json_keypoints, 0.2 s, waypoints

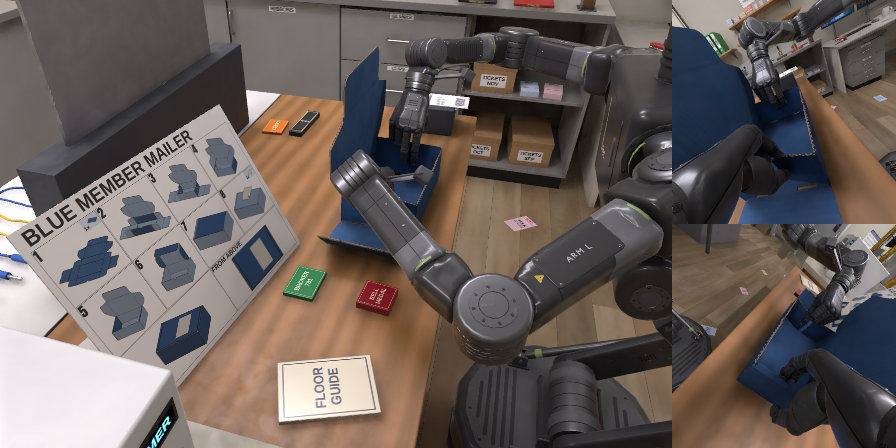R 464 -118 56, 2 -7 -100, 5 100 -6, 29, tips 15 25 124, 24 68 125, 6 69 125, -10 39 65, -21 39 59. L 463 108 44, -17 -26 -95, -21 95 -22, 0, tips 10 -46 123, 16 -56 126, 7 -45 62, -11 -42 55, -22 -42 51. Base. Camera 300 948 637, 25 -77 -59, -95 -31 0
{"right": {"points": [460.9, -109.9, 175.4, 462.5, -142.0, 57.3, 464.7, -93.5, 54.2], "thumb": [15.1, 24.8, 124.1], "index": [23.9, 68.3, 125.3], "middle": [5.5, 68.6, 125.2], "ring": [-10.3, 39.1, 65.4], "little": [-21.5, 39.5, 59.3]}, "left": {"points": [483.0, 139.4, 158.0, 460.9, 117.8, 41.6, 465.1, 98.8, 46.1], "thumb": [10.2, -45.8, 122.8], "index": [16.4, -56.0, 125.6], "middle": [6.5, -45.4, 62.5], "ring": [-10.6, -41.8, 55.5], "little": [-21.9, -41.5, 51.3]}, "base": [0.0, 0.0, 0.000]}

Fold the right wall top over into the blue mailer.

{"right": {"points": [464.2, -116.0, 176.3, 462.8, -144.5, 57.4, 465.1, -96.9, 55.5], "thumb": [15.2, 25.0, 124.4], "index": [23.3, 66.3, 125.2], "middle": [5.6, 67.6, 124.4], "ring": [-10.4, 41.2, 73.9], "little": [-21.8, 39.5, 58.4]}, "left": {"points": [487.1, 140.1, 143.6, 460.3, 119.9, 27.9, 464.8, 100.8, 32.0], "thumb": [17.2, -59.0, 117.3], "index": [19.2, -37.8, 118.1], "middle": [6.5, -45.4, 62.3], "ring": [-10.3, -42.4, 56.0], "little": [-21.2, -41.1, 51.6]}}
